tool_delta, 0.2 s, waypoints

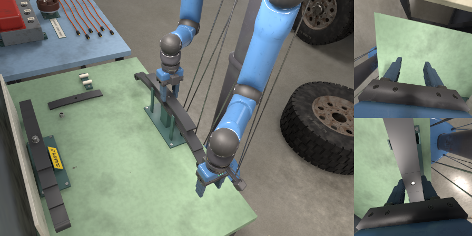R 48 767 875, 6 99 -10, 87 0 49, 44. L 181 783 475, 0 100 0, -87 1 -49, 58. Base. Camera 1775, 7 71 70, 99 -10 0

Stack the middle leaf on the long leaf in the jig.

R500501504500500500490 L500500500 B500500500
